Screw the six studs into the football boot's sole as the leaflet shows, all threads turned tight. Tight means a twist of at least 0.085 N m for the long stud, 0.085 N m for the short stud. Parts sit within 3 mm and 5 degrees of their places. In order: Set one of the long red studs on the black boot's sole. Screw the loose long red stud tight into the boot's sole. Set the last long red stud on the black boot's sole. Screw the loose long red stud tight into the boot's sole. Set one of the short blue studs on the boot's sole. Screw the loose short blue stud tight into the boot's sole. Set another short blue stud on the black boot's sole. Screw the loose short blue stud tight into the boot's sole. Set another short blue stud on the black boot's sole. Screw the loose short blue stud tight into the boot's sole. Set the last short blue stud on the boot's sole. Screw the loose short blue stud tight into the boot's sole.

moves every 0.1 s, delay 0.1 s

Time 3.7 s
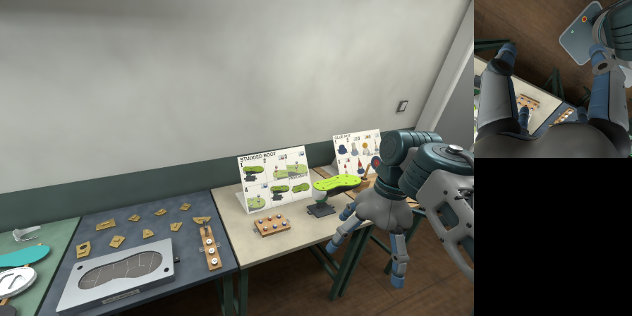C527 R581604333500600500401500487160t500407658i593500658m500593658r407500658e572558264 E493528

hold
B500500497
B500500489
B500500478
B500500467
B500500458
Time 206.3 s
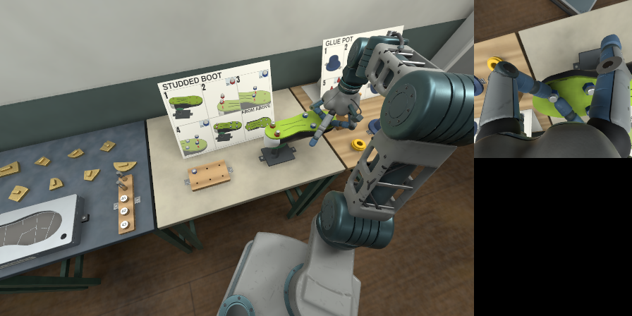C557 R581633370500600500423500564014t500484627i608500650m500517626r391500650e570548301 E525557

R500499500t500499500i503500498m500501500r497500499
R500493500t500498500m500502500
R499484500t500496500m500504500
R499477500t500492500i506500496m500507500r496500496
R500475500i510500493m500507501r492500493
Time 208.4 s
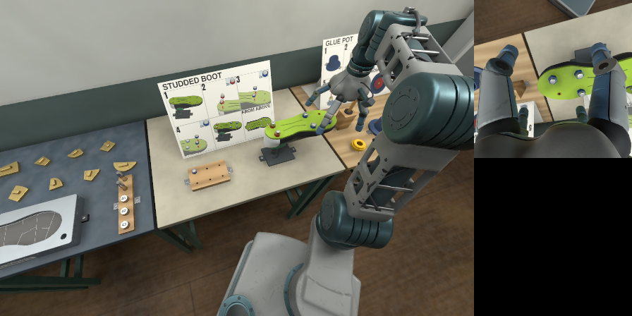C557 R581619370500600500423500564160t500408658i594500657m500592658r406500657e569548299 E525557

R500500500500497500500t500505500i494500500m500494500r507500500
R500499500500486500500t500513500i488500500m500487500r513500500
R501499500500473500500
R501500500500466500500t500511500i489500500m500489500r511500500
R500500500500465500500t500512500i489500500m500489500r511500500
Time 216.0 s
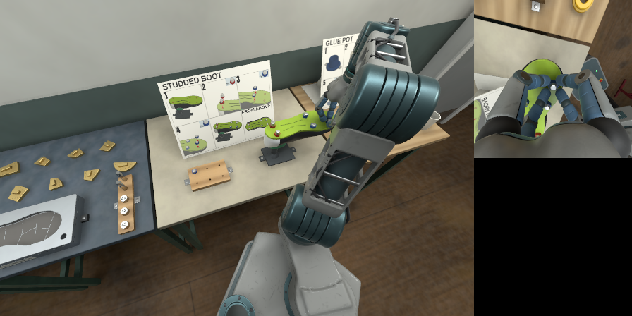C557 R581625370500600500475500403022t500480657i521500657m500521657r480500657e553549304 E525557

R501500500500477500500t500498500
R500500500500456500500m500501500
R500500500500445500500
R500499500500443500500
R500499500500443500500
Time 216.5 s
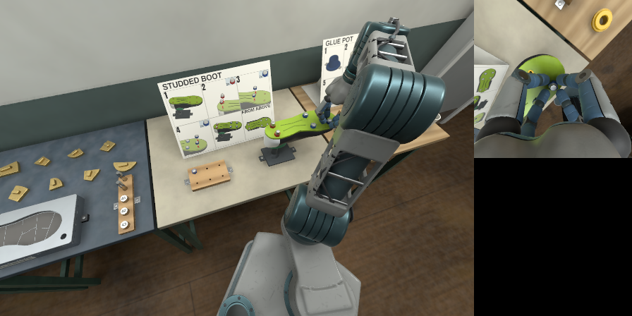C557 R581625370500600500536500407025t500478657i522500657m500522657r478500657e555549304 E525557

R500500500500443500500
R500501500500442500500
R501500500500442500500
R500499500500443501500
R500500500500443501500
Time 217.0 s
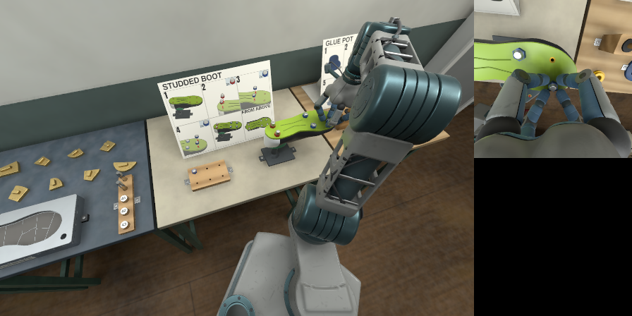C557 R581625370501600500599500484025t500478657i522500657m500522657r478500657e559548302 E525557

R500500500500443500500
R500500500500443500500
R500500499500443500500
R501500499500442500500
R501500500500442500500
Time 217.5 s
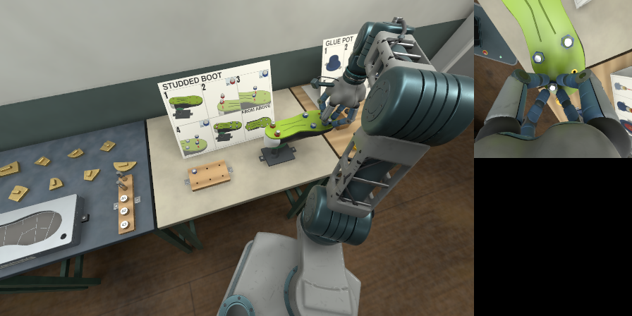C557 R581625370500600500564500577025t500478657i522500657m500522657r478500657e563548301 E525557

R500500500500443500500
R500500500499443500500
R500500500500443500500
R500500500500443500500
R500500500500443500500
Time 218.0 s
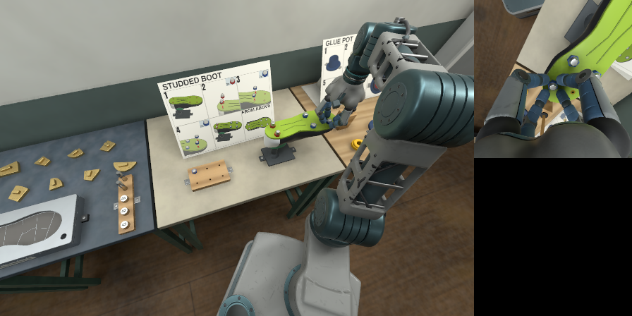C557 R581625370500600500467500594025t500478657i522500657m500522657r478500657e568548300 E525557

R500500500500443500500
R500500500500442500500
R500500500500442500500
R500500500500443500500
R500500500500443500500
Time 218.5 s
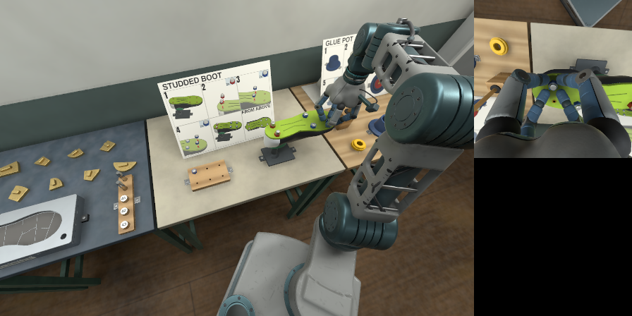C557 R581625370500600500402500519025t500478657i522500657m500522657r478500657e572548299 E525557

R500499500500443500500
R500499500500443500500
R500500500500443500500
R500501500500443500500
R500500500500445500500t500504500i496500500m500495500r504500500
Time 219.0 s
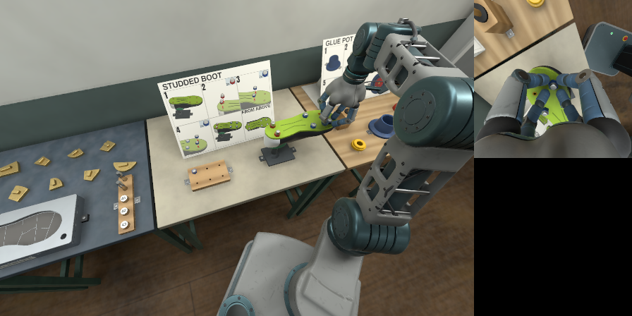C557 R581625370500600500433500426025t500478657i522500657m500522657r478500657e575549299 E525557

R500500500500460500500
R500500500500478500500t500505500i496500500
R500500500t500505500i496500500m500495500r504500500
R500500500501498500500t500505500i501500500m500501500r504500500
Rt500499500i501500500r504500500
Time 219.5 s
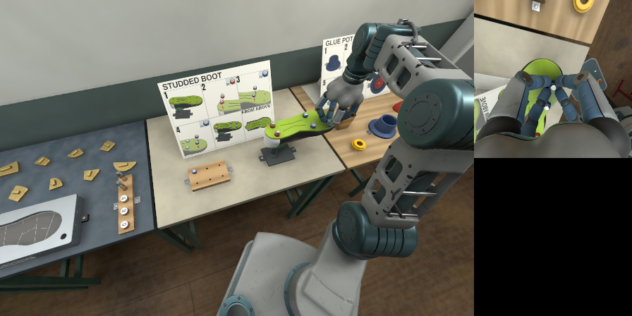C557 R581625370500600500477500403016t500483658i518500658m500518658r482500657e577549299 E525557

Rt500502499i496500499m500495498r502500499
Rt500505497i491500496m500490496r505500497
R501500500500512501500t500504498i494500498m500493498r503500498
R501500500500534501500r504500498
R500500500500551500500
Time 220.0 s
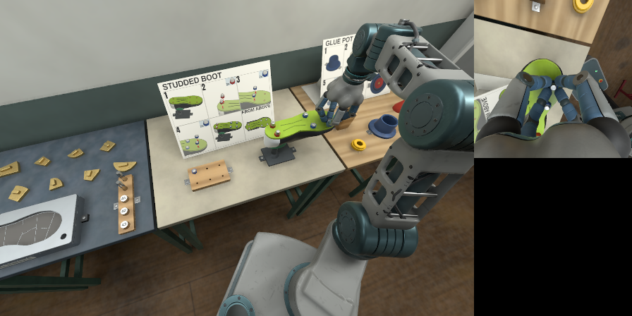C557 R581625370500600500465500406015t500484657i518500657m500518658r483500657e576549298 E525557

R500500500499557500500t500504498i494500498m500493497r505500497
R500500500500558500500t500505498i493500497r506500497
R500500500500558500500m500492496r506500497
R500500500500557500500
R500501500499557500500e489498503
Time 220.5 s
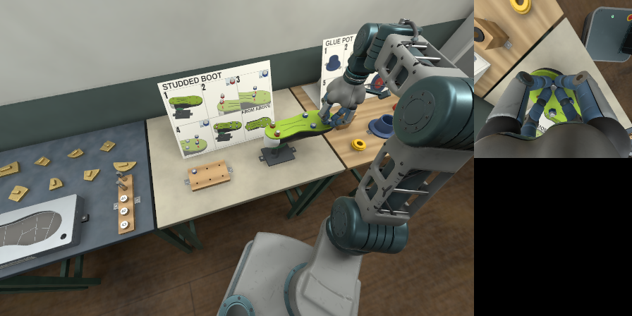C557 R581625370500600500402500481014t500484657i518500657m500517658r484500657e573548299 E525557

R500500500499558500500
R499500500500558500500
R500500500500557500500
R500500500500557500500
R499501500500557500500
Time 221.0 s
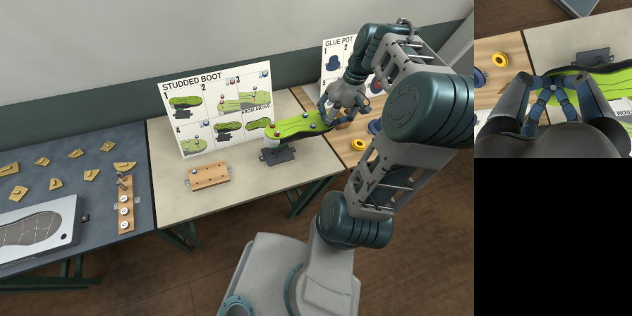C557 R581625370500600500433500575014t500484657i518500657m500517657r484500657e568548300 E525557

R499500500500557500500
R500500501500557500500
R500500501500558500500
R500500501500558500500i493499497m499492497r505499498
R500500501500557500500i493499497m499492497r505499498
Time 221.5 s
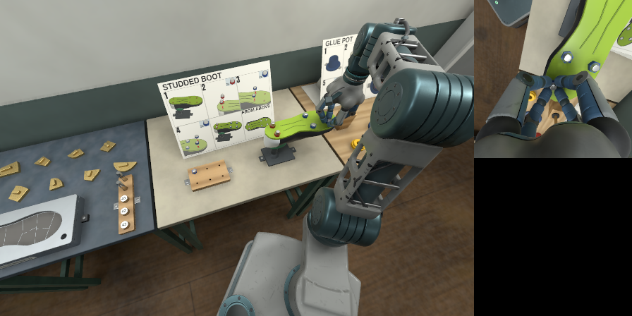C557 R581625370500600500530500595014t500484657i517500657m500517657r484500657e563548301 E525557

R500500501500557500500i493499497m499492497r505499498
R500501501500558500500i494498497r506499498
R500501501500558500500i494498497m499492496r506498497
R500501501500557500500i494498497m499492496r506498497
R500501501500557500500i494498497m499492496r506498497
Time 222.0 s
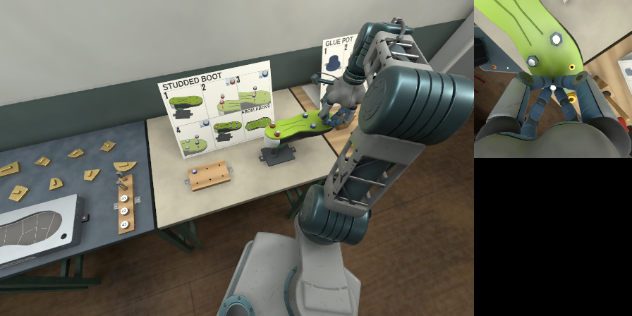C557 R581625370500600500599500512014t500484657i517500657m500517658r484500657e559548302 E525557

R500500501500557500500i494498497m499493496r506498497
R500500501500557499500i494498497m499492496r506498497
R500501500500558499500i494498497m499492496r506498497
R500501500501558499500t500506497i494498497m499492496r506498497
R501500500501557500500t500505498i494498498m499492497r506498498
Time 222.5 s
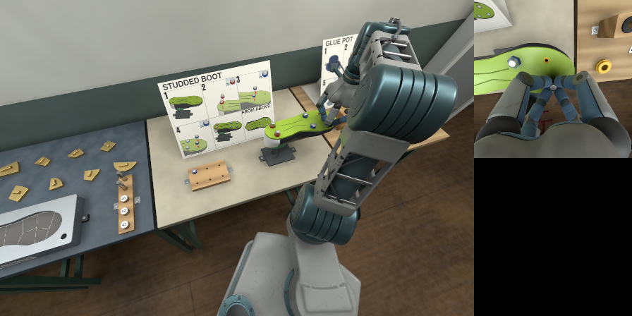C557 R581625370500600500569500428014t500484657i517500657m500517657r484500657e555549303 E525557

R500500500500557500500i494498498m499493497r506498498
R500501500500558500500i494498498m499493497r506498498
R500501500500548500500t500502499i497499498m499496498r503499498
R500500500500530500500t500500499i500500499m500500499r500500499
R500501500500514500500t500498500i502500500m500502500r498500500
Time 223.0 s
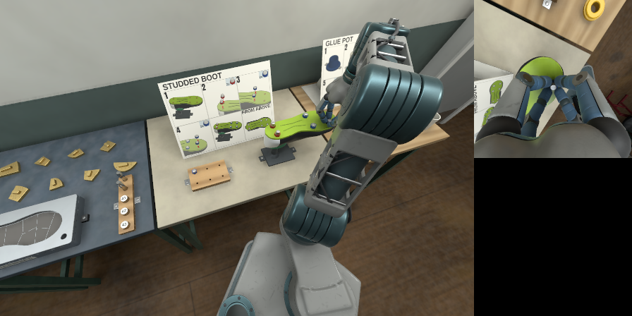C557 R581625370500600500483500402015t500484657i517500657m500517658r484500657e553549304 E525557

R500501500500505500500t500496500i504500500m500504500r496500500
Rt500496500i504500500m500504500r495500500
R501500500r497500500
Rt500498500i501500500r498500500
Rt500498500i501500500r499500500
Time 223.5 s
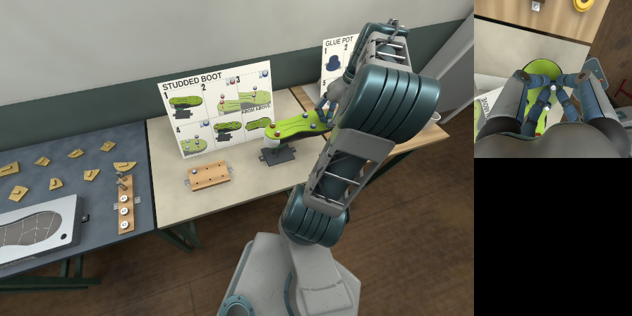C557 R581625370500600500475500403024t500479657i522500657m500522658r479500657e553549304 E525557

hold
R500500500500488500500r499500501
R500500500500466500500
R500500500500449500500
R500499500500443500500r499500500
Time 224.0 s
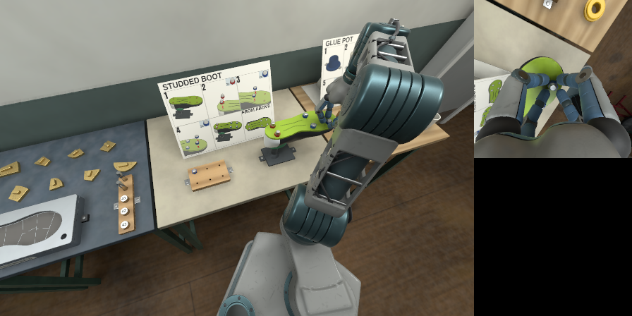C557 R581625370500600500516500401026t500477657i522500657m500522658r478500658e554549304 E525557

R500499500500443500500
R500500500500443500500
R500500500500442500500
R500500500500442500500
R500500500500443500500
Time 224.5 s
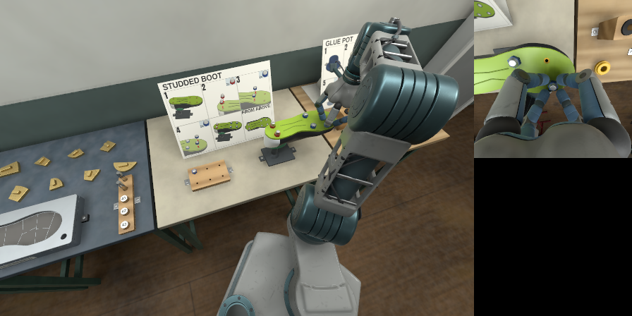C557 R581625370500600500593500464026t500477657i522500657m500522658r477500657e557548303 E525557

R500500500500443500500
R500500500500443500500
R501500500500443500500
R501500500499442500500
R500500500499442500500
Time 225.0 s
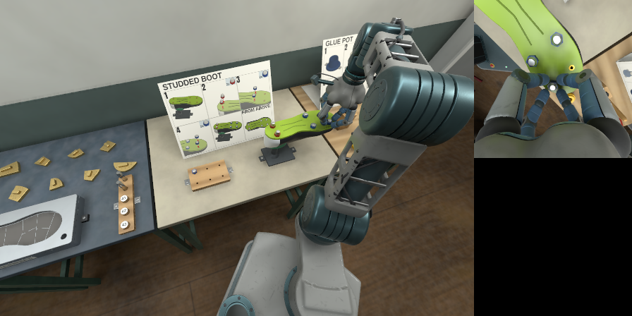C557 R581625370501600500579499562026t500477657i522500657m500522658r477500657e562548301 E525557

R500500500500443501500
R500500499500443501500
R500500499500443500500
R500500500500443500500
R500500501500443500500
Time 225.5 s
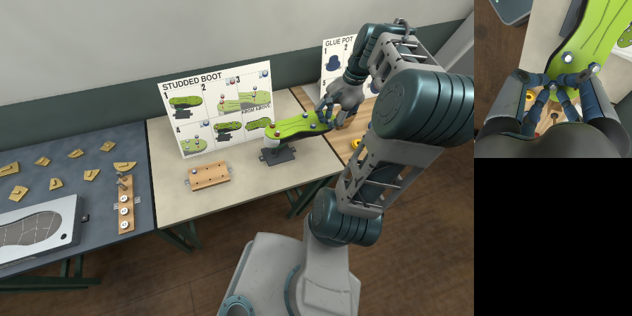C557 R581625370500600500487500599026t500477657i522500657m500522658r477500657e566548300 E525557

R500500500500443500500
R500500500500443500500
R500500500500442500500
R500500500500442500500
R500500500500443500500
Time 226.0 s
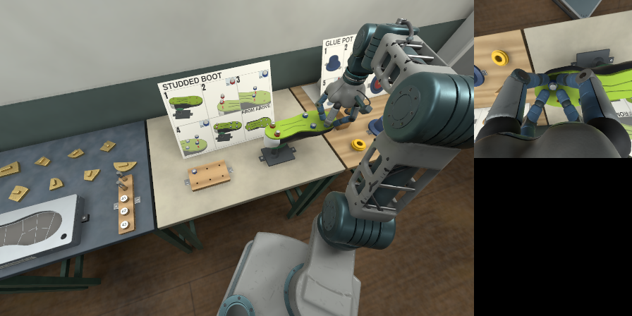C557 R581625370500600500408500539026t500477657i522500657m500522658r477500657e571548299 E525557

R500499500500443500500
R500500500500443500500
R500500499500443500500
R500500500500443500500
R501500500500443500500
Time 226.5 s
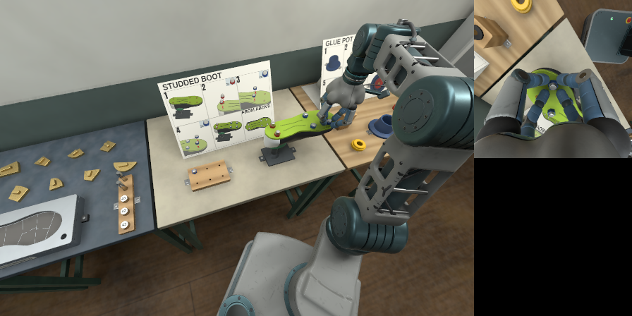C557 R581625370500600500419500441026t500477657i522500657m500522658r477500657e575549299 E525557

R501500500500442500500
R500500500501452500500t500504500i496500500m500495500r505500500
R499500500501470500500
R500500500500486500500t500504500i496500500m500495500r505500500
R500500500500495500500t500505500i495500500m500495500r505500500
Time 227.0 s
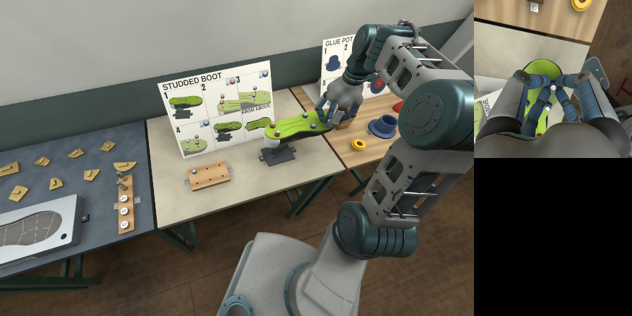C557 R581625370500600500476500403019t500481657i519500657m500519658r481500657e577549299 E525557

Ri495500500m500499500r505500500
Rt500505500i501500500m500500499r503500500
Rt500502499i496500498m500494497r504500498
R500501500500504500500t500504497i492500495m500489495r508500495
R501501500500523500500t500503497i492500496m500490496r507500496
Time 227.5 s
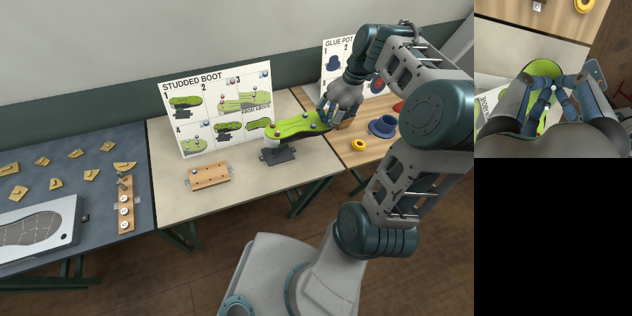C557 R581625370500600500472500404015t500483657i517500657m500517658r484500657e577549298 E525557

R501500500500544500500t500502498i495500497m500493497r505500497
R500500500500555500500i495500498
R500500500500557500500t500503499m500492497r506500497
R500500500500558500500t500504499i494500498r507500497e490498502
R500500500500558500500t500504498i493500497
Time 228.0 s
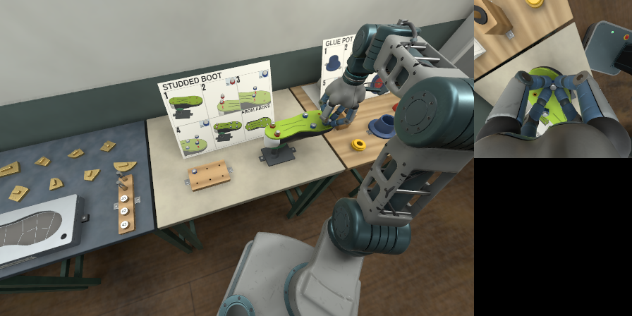C557 R581625370500600500408500461015t500483657i517500657m500517658r484500657e573549299 E525557

R500500500500558500500m500491496
R500501500500557500500t500504498
R500501500500557500500
R500500500500557500500
R500500500500557500500
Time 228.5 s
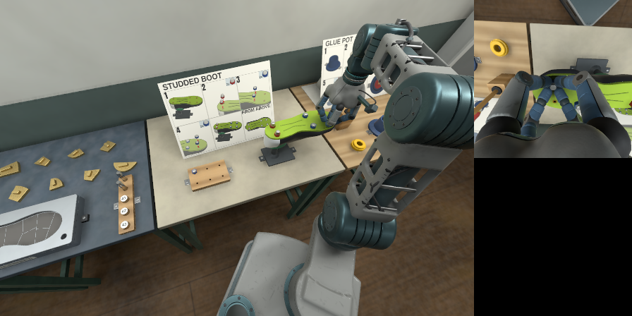C557 R581625370500600500419500559015t500483657i517500657m500517658r484500657e569548299 E525557

R500501500500558500500
R500501500500558501500
R500500500500557501500
R500500500500557500500
R500500500500557500500
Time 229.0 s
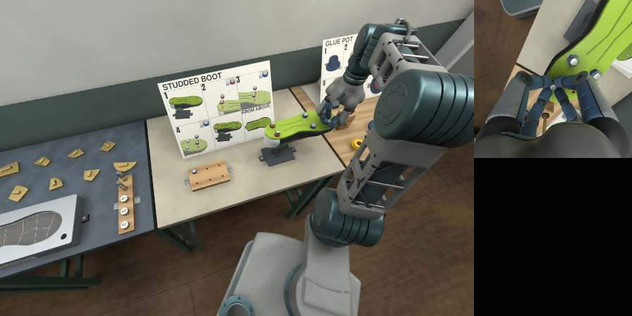C557 R581625370500600500510500600015t500483657i517500657m500517658r484500657e565548300 E525557

R500500501500557500500
R500500501500558500500
R500501500500558500500
R500501500500557500500
R500501501500557500500
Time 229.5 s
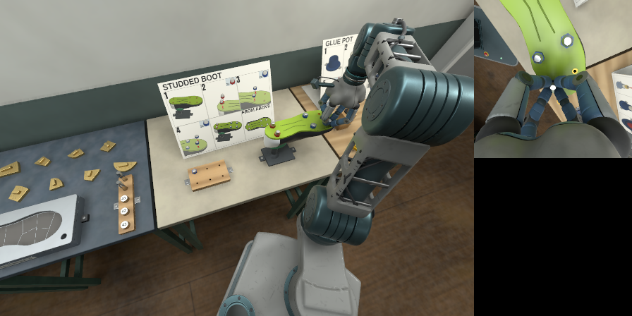C557 R581625370500600500591500542014t500483657i516500657m500517658r484500657e561548302 E525557

R500500501500558500500
R500500501500558500500
R500501501500557500500
R500501501500557499500
R500500500500557499500
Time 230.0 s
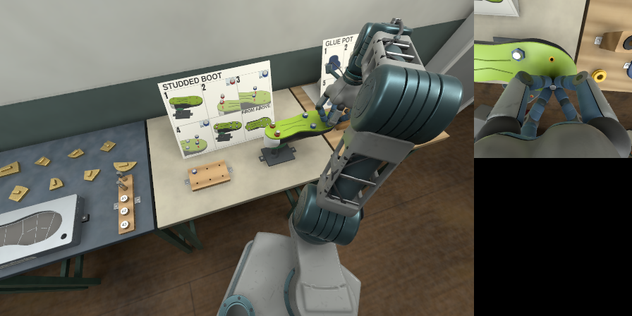C557 R581625370500600500576500435014t500483657i516500657m500517658r484500657e557549303 E525557

R500500500500557500500
R500501501500557500500
R500501501500558500500
R500500500500555499500t500503499i496500498m500494497r506500497
R500500500500539499500t500501499i499500499m500498499r502500499
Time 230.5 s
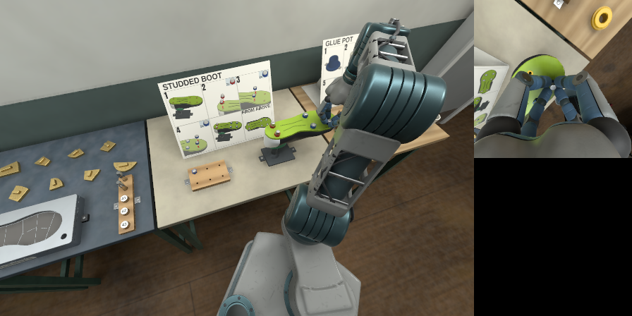C557 R581625370500600500495500400014t500483657i516500657m500517658r484500657e554549304 E525557

R500501500500522500500t500499500i501500500m500501500r499500500
R500501500500509500500t500497500i503500500m500503500r496500500
Rt500496500i504500500m500504500r495500500
hold
Ri502500500m500503500r497500500
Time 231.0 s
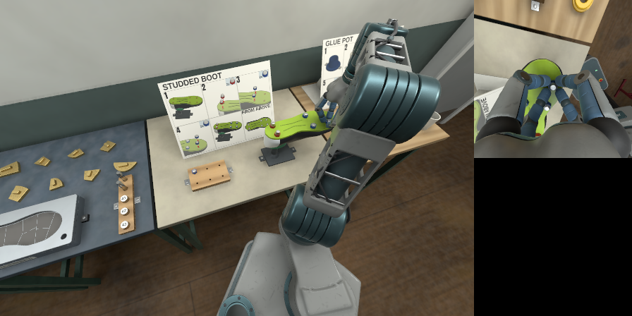C557 R581626370500600500475500403022t500479657i520500657m500521658r480500657e553549304 E525557

Rt500499500i501500500r498500500
R501499500500488500500i501500500
R501499500500467500500t500499500
R500499500500452500500t500499501i501500501
R500499500500447500500
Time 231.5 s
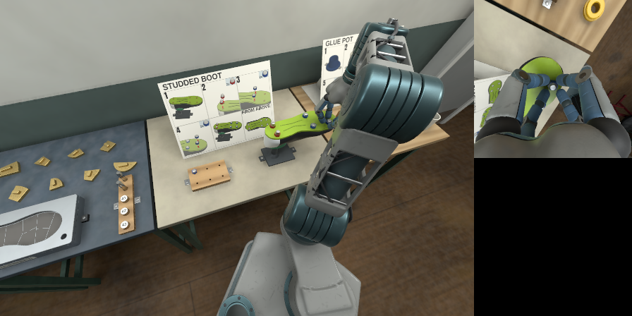C557 R581625370500600500514500401025t500478657i522500657m500522658r478500657e554549304 E525557

R500499500500446500500
R500500500500445500500
R500500500500445501500
R500500500500445501500
R501500500500446500500
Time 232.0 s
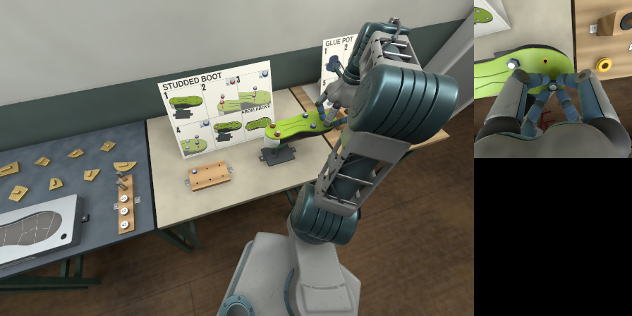C557 R581625370500600500591500458026t500477658i522500658m500523658r478500657e558548303 E525557

R500500500500446500500
R500500500500445500500
R500500500500445500500
R500500500500446500500
R500500500500446500500
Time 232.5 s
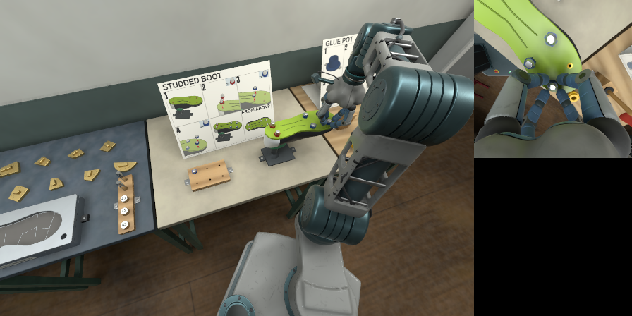C557 R581625370501600500586499552026t500478658i522500658m500523658r478500657e561548301 E525557

R500500500499446500500
R500500500499445500500
R500500500500445501500
R501500499500446501500
R501499499500446500500
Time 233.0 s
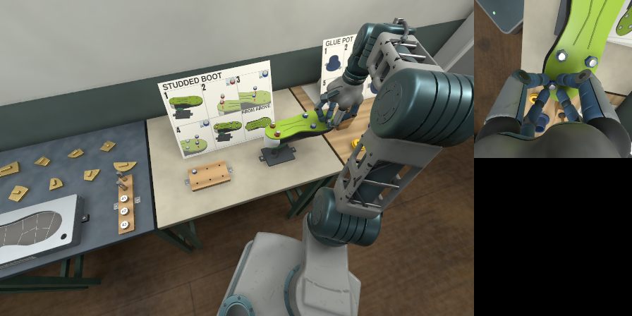C557 R581625370500600500504500600026t500478658i522500658m500523658r478500657e566548300 E525557

R500500500500446500500
R500500500500446500500
R500500500500445500500e504501500
R500500500500445500500
R499500500500446500500
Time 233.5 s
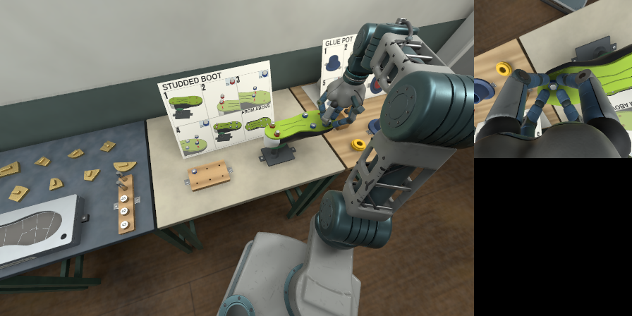C557 R581625370500600500419500559026t500478658i522500658m500523658r478500657e569548300 E525557

R500500500500446500500
R501500500500446500500
R500500500500445500500
R500500500500445500500
R500499500500446500500
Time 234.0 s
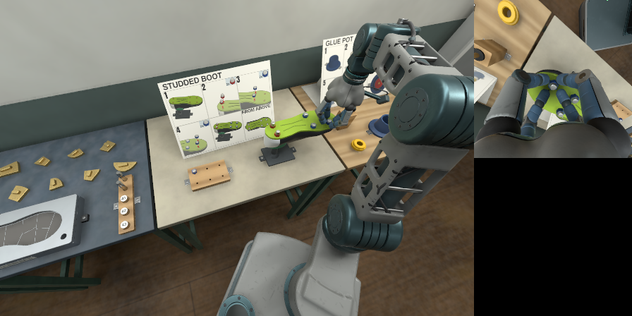C557 R581625370500600500406500465026t500478658i522500658m500523658r478500657e573549299 E525557

R500500500500446500500
R500501500501446500500
R500502500501445500500
R500501500500454500500t500506500i494500500m500494500r505500500
R501501500500471500500e512504500
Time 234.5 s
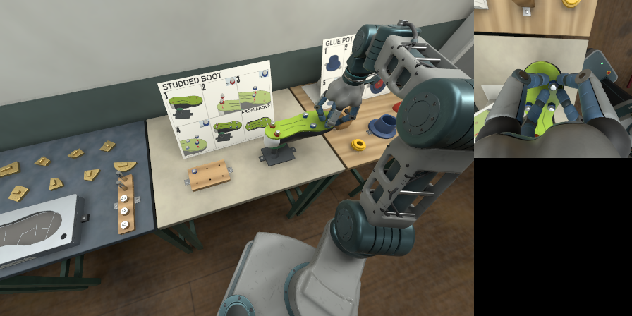C557 R581625370500600500473500404024t500478658i522500658m500522658r478500657e576549299 E525557

R501501500500486500500t500506500i494500500m500494500e515506499
Rt500506499i499500499m500499499r505500500
R499501500t500502499i497500499m500497499r502500499
R499501500t500506497i491500496m500490496r509500496
Rt500509494i483500491m500483491r514500492
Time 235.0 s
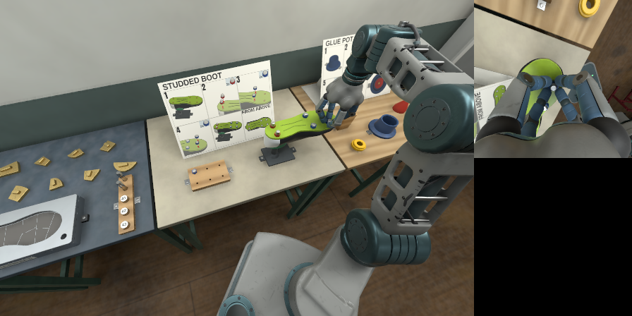C557 R581625370500600500486500401015t500484658i518500658m500518658r483500657e580551298 E525557

R500501500500504501500t500513493i480500489m500480489r518500490
R500500500500523500500i481500490
R500500500500544500500t500511494
R500500500500555500500
R500500500500557500500
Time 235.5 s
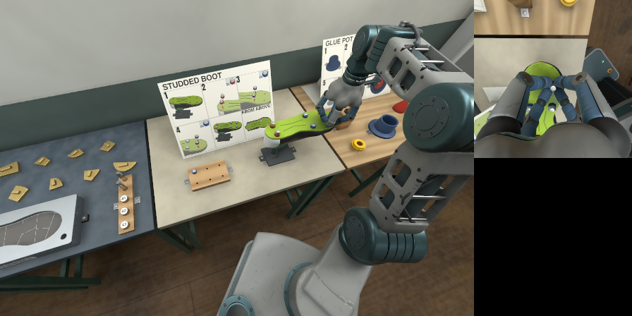C557 R581626370500600500438500421013t500484657i516500657m500517657r484500657e579550298 E525557

R499500500500558500500
R499500500500558500500
R500500500500557500500
R500500501500557500500
R500500501500557500500
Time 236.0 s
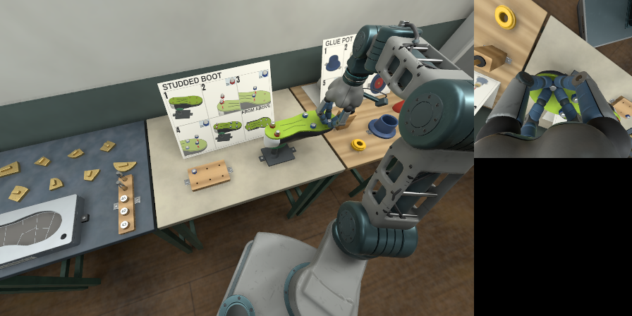C557 R581626370500600500401500513013t500484657i516500657m500517657r484500657e576549299 E525557

R500500501500557500500
R500500501500557500500
R500500501500558500500
R500500501500558500500
R500500501500557500500
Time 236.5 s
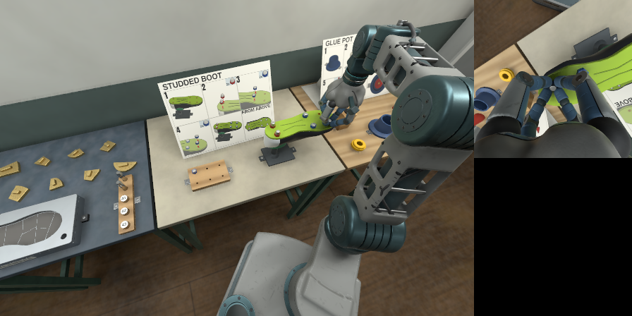C557 R581626370500600500460500592013t500484657i516500657m500517657r484500657e573548299 E525557

R500500501500557500500
R500500501500558500500
R500500501500558500500
R500500501500557500500
R500500501500557500500
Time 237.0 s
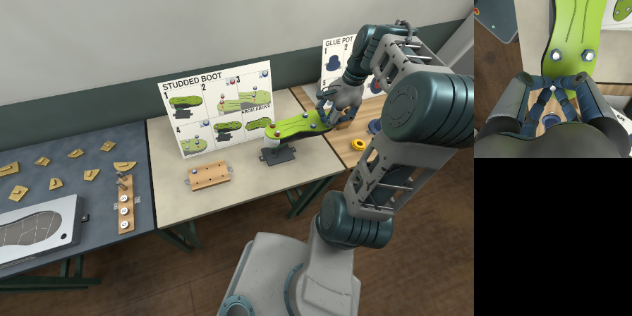C557 R581626370500600500559500581013t500484657i516500657m500516657r484500657e568548300 E525557

R501500501500557500500e495500501
R501500500500557500500
R501500500500557500500
R500500500500558500500
R500500500500558500500
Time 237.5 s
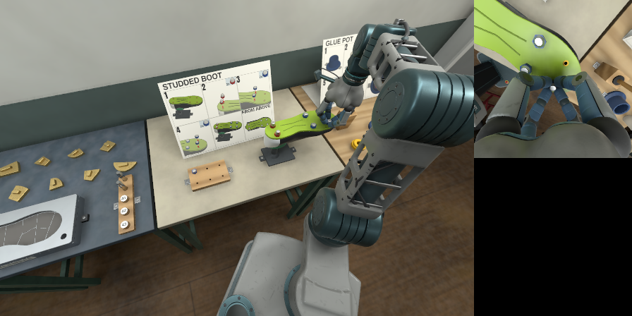C557 R581626370500600500600500491013t500484657i516500657m500516657r484500657e565548301 E525557

R500501500500557500500
R500501500500557500500
R500501500500557500500
R500501500500556500500
R500501500500551500500
